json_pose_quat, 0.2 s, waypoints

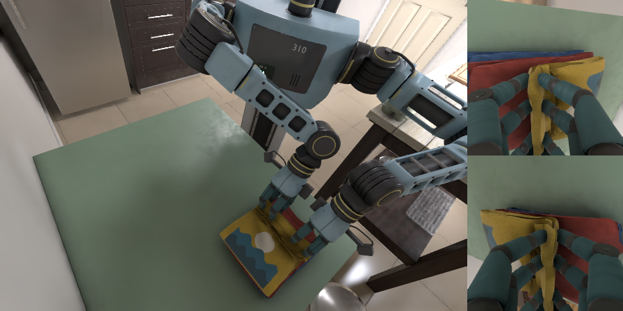R 427 115 76, 40 -16 -90, -79 44 -43, 5, tips 18 -3 129, 19 18 129, -19 15 130, -19 -6 130. L 485 208 79, 34 -25 -91, 79 -44 42, 4, tips 20 -3 128, 19 -23 130, -19 -21 130, -19 0 129. Base. Camera 739 58 596, -64 -13 -76, -36 92 14
{"right": {"position": [0.427, 0.115, 0.076], "rotation": [0.132, -0.500, 0.838, -0.175], "gripper": 0.005, "thumb": [0.018, -0.003, 0.129], "index": [0.019, 0.018, 0.129], "middle": [-0.019, 0.015, 0.130], "ring": [-0.019, -0.006, 0.130]}, "left": {"position": [0.485, 0.208, 0.079], "rotation": [0.199, 0.845, 0.489, 0.088], "gripper": 0.004, "thumb": [0.020, -0.003, 0.128], "index": [0.019, -0.023, 0.130], "middle": [-0.019, -0.021, 0.130], "ring": [-0.019, 0.000, 0.129]}, "base": [0.000, 0.000, 0.000]}

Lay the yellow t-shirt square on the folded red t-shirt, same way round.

{"right": {"position": [0.425, 0.117, 0.076], "rotation": [0.129, -0.500, 0.839, -0.172], "gripper": 0.019, "thumb": [0.018, -0.022, 0.130], "index": [0.019, 0.022, 0.131], "middle": [-0.019, 0.021, 0.130], "ring": [-0.019, -0.020, 0.130]}, "left": {"position": [0.483, 0.210, 0.079], "rotation": [0.197, 0.845, 0.489, 0.087], "gripper": 0.018, "thumb": [0.019, 0.019, 0.130], "index": [0.019, -0.022, 0.130], "middle": [-0.019, -0.022, 0.130], "ring": [-0.019, 0.020, 0.130]}}
